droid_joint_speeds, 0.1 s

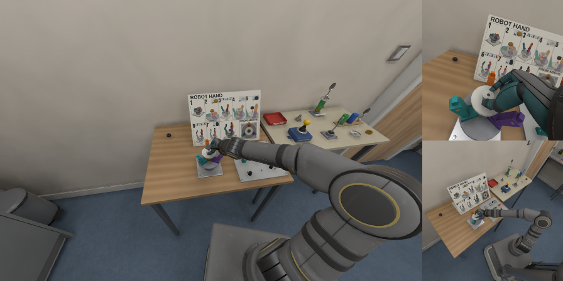R joints 55 21 87 125 118 -12 -93, 442 245 123, -2 50 -86, 100 5 0, 9, tips 14 27 104, 13 58 105, 5 38 54. Torso joints 470. Base. Head 9 46. Camera 19 171 635, 69 11 -72, 15 -99 0

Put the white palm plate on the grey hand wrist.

[-0.16, -0.09, -0.21, 0.02, -0.06, 0.12, 0.10, 1.00, 0.000, 0.000, 0.000, 0.000, 0.000, 0.000, 0.000, 0.000, 0.000, 0.000, 0.000, 0.000, 0.00, 0.00, 0.00]
